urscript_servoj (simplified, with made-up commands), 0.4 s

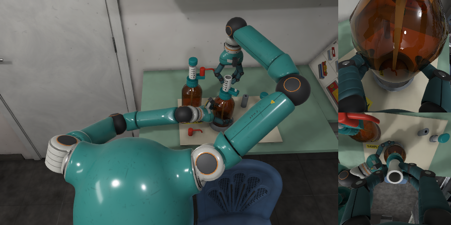R joints 150 83 -110 94 122 -96 111, 468 -304 1143, 1 1 -100, 27 -96 -1, 22, tips 0 -21 145, 12 17 146, -12 19 146. L joints 81 4 -60 91 -162 58 -46, 467 -304 941, 51 -72 -47, -82 -58 0, 87, tips 0 54 145, 12 -50 146, -12 -51 146. Torso joints 434. Base. Camera -414 -186 1880, 68 10 -73, 11 -99 -3
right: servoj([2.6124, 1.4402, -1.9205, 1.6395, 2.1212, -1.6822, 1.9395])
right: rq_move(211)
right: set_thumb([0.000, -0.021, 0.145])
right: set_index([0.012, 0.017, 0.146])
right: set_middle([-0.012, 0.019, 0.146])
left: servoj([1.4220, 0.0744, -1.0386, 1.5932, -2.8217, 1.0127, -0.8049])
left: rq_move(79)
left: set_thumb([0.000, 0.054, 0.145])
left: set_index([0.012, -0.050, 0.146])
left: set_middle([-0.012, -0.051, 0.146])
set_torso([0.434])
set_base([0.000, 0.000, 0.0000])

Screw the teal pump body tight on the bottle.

right: servoj([2.6861, 1.4269, -2.0208, 1.6329, 2.1509, -1.6532, 2.7073])
right: rq_move(241)
right: set_thumb([0.000, -0.003, 0.138])
right: set_index([0.012, 0.002, 0.140])
right: set_middle([-0.012, 0.003, 0.140])
left: servoj([1.4246, 0.0749, -1.0350, 1.5931, -2.8203, 1.0135, -0.8041])
left: rq_move(109)
left: set_thumb([0.000, 0.016, 0.141])
left: set_index([0.012, -0.021, 0.143])
left: set_middle([-0.012, -0.020, 0.143])
set_torso([0.433])
set_base([0.000, 0.000, 0.0001])
